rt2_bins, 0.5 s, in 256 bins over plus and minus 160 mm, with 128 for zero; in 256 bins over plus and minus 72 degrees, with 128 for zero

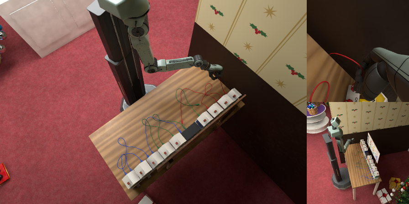R 547 331 109, 57 -21 -80, 47 88 11, 0, tips 21 48 128, 26 61 130, 8 54 76, -13 52 67. Base. Camera 637 -549 1485, -26 28 -92, 80 60 -4

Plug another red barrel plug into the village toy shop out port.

0 88 141 162 133 130 127 255 128 128 128 128 128 128 128 128 128 128 128 128 128 128 128
